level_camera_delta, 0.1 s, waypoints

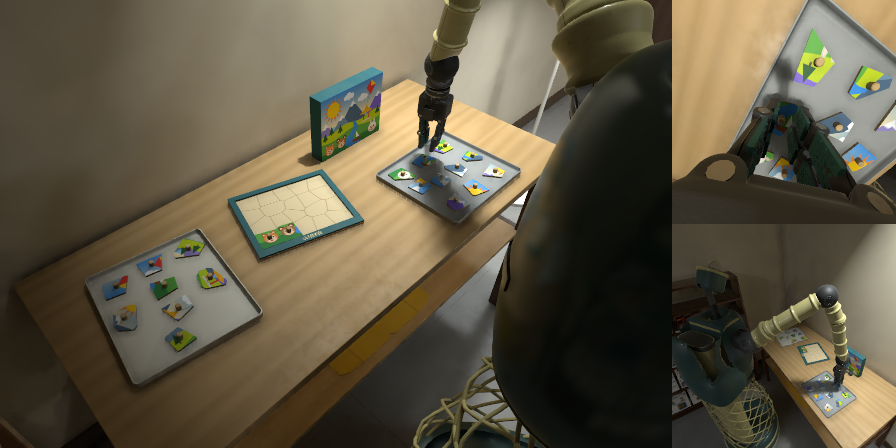R 269 790 1161, 0 100 0, 85 0 -52, 22. Base. Camera 859, 0 69 72, 100 0 0

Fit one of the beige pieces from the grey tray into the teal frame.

R500522500500499500500 B500500500
